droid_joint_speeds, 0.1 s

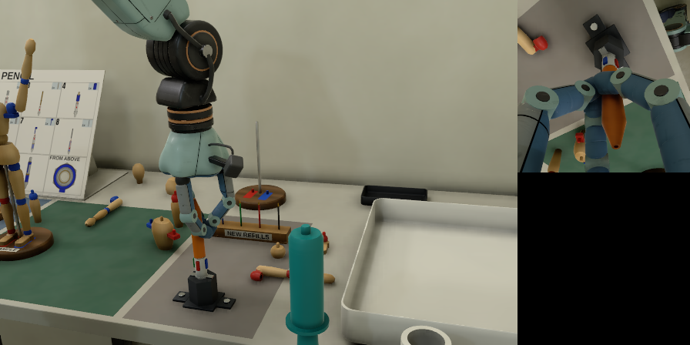R joints 11 5 122 3 42 -146, 354 -72 874, 0 0 -100, -69 72 0, 3, tips 0 -8 146, 9 -7 141, -8 -6 143. Torso joints 160. Base. Camera -175 -542 1202, 78 54 -33, 56 -83 -4

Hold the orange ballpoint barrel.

[0.05, 0.00, -0.01, 0.10, 0.01, -0.53, 0.91, 0.000, -0.082, 0.030, 0.075, 0.043, 0.040, -0.097, 0.053, 0.041, 0.000, 0.000, 0.000, 0.00]
